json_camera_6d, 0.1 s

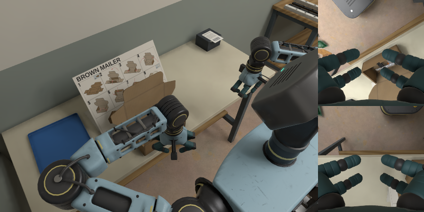R 354 -51 987, 2 65 76, -80 46 -38, 29, tips 19 -22 109, 19 23 109, -19 23 109, -19 -23 109. L 51 141 807, 7 57 82, -100 3 7, 32, tips 19 24 109, 19 -24 109, -19 -24 109, -19 24 109. Base. Camera 1720, -2 -66 -75
{"right": {"position": [0.354, -0.051, 0.987], "rotation": [0.603, 0.597, -0.530, -0.798, 0.464, -0.385], "gripper": 0.029, "thumb": [0.019, -0.022, 0.109], "index": [0.019, 0.023, 0.109], "middle": [-0.019, 0.023, 0.109], "ring": [-0.019, -0.023, 0.109]}, "left": {"position": [0.051, 0.141, 0.807], "rotation": [-0.013, 0.819, -0.574, -0.997, 0.032, 0.069], "gripper": 0.032, "thumb": [0.019, 0.024, 0.109], "index": [0.019, -0.024, 0.109], "middle": [-0.019, -0.024, 0.109], "ring": [-0.019, 0.024, 0.109]}, "base": [0.000, 0.000, 0.000]}

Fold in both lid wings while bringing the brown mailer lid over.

{"right": {"position": [0.344, -0.054, 0.989], "rotation": [0.644, 0.576, -0.503, -0.765, 0.493, -0.414], "gripper": 0.029, "thumb": [0.019, -0.023, 0.109], "index": [0.019, 0.023, 0.109], "middle": [-0.019, 0.023, 0.109], "ring": [-0.019, -0.023, 0.109]}, "left": {"position": [0.040, 0.135, 0.813], "rotation": [-0.047, 0.821, -0.569, -0.995, 0.010, 0.096], "gripper": 0.030, "thumb": [0.019, 0.023, 0.109], "index": [0.019, -0.022, 0.109], "middle": [-0.019, -0.022, 0.109], "ring": [-0.019, 0.024, 0.109]}, "base": [0.000, 0.000, 0.000]}
